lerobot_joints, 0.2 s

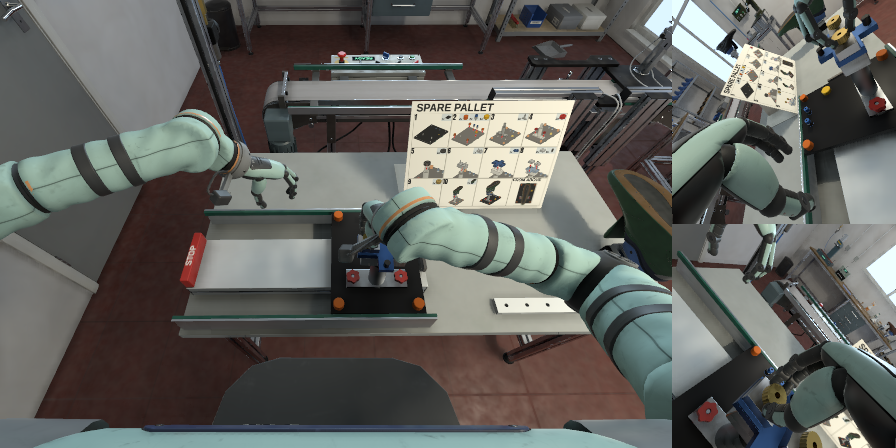R joints 42 33 -55 130 67 -127 115, 365 -62 252, -1 1 -100, 99 12 -1, 17, tips 13 25 104, 21 54 106, 6 54 105. L joints 57 56 -62 105 92 -58 13, 462 121 249, 0 0 -100, -50 87 0, 46, tips 13 -10 105, 20 -68 106, 5 -69 105. Torso joints 378. Base. Head 0 54. Camera 76 1 718, 57 0 -82, 0 -100 0
{"right_j1.pos": 41.9, "right_j2.pos": 33.3, "right_j3.pos": -54.7, "right_j4.pos": 130.4, "right_j5.pos": 66.5, "right_j6.pos": -127.2, "right_j7.pos": 115.2, "right_grip.pos": 21, "right_thumb_x.pos": 12.6, "right_thumb_y.pos": 24.9, "right_thumb_z.pos": 104.1, "right_index_x.pos": 21.1, "right_index_y.pos": 53.7, "right_index_z.pos": 105.8, "right_middle_x.pos": 5.5, "right_middle_y.pos": 54.3, "right_middle_z.pos": 105.0, "left_j1.pos": 56.5, "left_j2.pos": 56.2, "left_j3.pos": -61.6, "left_j4.pos": 105.1, "left_j5.pos": 91.9, "left_j6.pos": -57.8, "left_j7.pos": 12.6, "left_grip.pos": 57, "left_thumb_x.pos": 13.1, "left_thumb_y.pos": -9.8, "left_thumb_z.pos": 104.8, "left_index_x.pos": 20.0, "left_index_y.pos": -68.4, "left_index_z.pos": 105.8, "left_middle_x.pos": 5.1, "left_middle_y.pos": -68.8, "left_middle_z.pos": 105.2, "t1.pos": 378.0, "forward.pos": 0.0, "left.pos": 0.0, "turn_left.pos": 0.0, "pan.pos": 0.1, "tilt.pos": 54.3}

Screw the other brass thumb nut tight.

{"right_j1.pos": 41.4, "right_j2.pos": 27.5, "right_j3.pos": -54.9, "right_j4.pos": 128.5, "right_j5.pos": 73.8, "right_j6.pos": -146.6, "right_j7.pos": 136.5, "right_grip.pos": 2, "right_thumb_x.pos": 14.9, "right_thumb_y.pos": 41.9, "right_thumb_z.pos": 98.7, "right_index_x.pos": 18.5, "right_index_y.pos": 43.2, "right_index_z.pos": 102.5, "right_middle_x.pos": 4.8, "right_middle_y.pos": 47.0, "right_middle_z.pos": 101.8, "left_j1.pos": 56.6, "left_j2.pos": 56.2, "left_j3.pos": -61.6, "left_j4.pos": 105.2, "left_j5.pos": 91.8, "left_j6.pos": -57.8, "left_j7.pos": 12.8, "left_grip.pos": 57, "left_thumb_x.pos": 13.0, "left_thumb_y.pos": -9.9, "left_thumb_z.pos": 104.8, "left_index_x.pos": 20.0, "left_index_y.pos": -68.5, "left_index_z.pos": 105.8, "left_middle_x.pos": 5.1, "left_middle_y.pos": -68.9, "left_middle_z.pos": 105.2, "t1.pos": 378.0, "forward.pos": 0.0, "left.pos": 0.0, "turn_left.pos": 0.0, "pan.pos": 0.1, "tilt.pos": 54.3}
